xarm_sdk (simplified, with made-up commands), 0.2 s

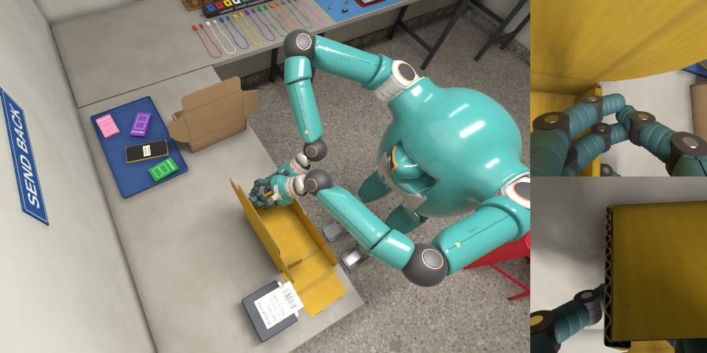R 535 -176 36, 64 2 -77, -3 100 -1, 3, tips 0 -10 143, 12 10 145, -12 10 145. L 592 -173 111, 52 -47 -71, -2 -84 54, 0, tips 0 6 146, 12 -3 146, -12 6 141. Base. Camera 795 163 956, -28 -40 -88, -87 50 5
right.set_servo_cartesian([535.2, -175.8, 36.1, -179.6, 40.0, -177.8])
right.set_gripper_position(22)
right.move_thumb(0.0, -10.1, 142.6)
right.move_index(11.5, 10.3, 145.0)
right.move_middle(-11.5, 10.3, 144.9)
left.set_servo_cartesian([591.9, -173.4, 111.3, 142.7, -26.5, 17.5])
left.set_gripper_position(0)
left.move_thumb(0.0, 6.3, 145.7)
left.move_index(11.5, -2.8, 145.6)
left.move_middle(-11.5, 6.4, 140.6)
base.move(0.0, 0.0, 0.0)

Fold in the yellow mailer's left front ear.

right.set_servo_cartesian([536.0, -175.6, 23.2, -179.5, 39.3, -177.9])
right.set_gripper_position(3)
right.move_thumb(0.0, 8.6, 132.9)
right.move_index(11.5, -6.8, 137.3)
right.move_middle(-11.5, -4.9, 137.9)
left.set_servo_cartesian([580.8, -139.7, 129.7, 145.0, -23.7, 15.0])
left.set_gripper_position(3)
left.move_thumb(0.0, -0.3, 142.7)
left.move_index(11.5, -0.1, 144.7)
left.move_middle(-11.5, 0.3, 144.4)
base.move(0.1, -0.1, 0.0)
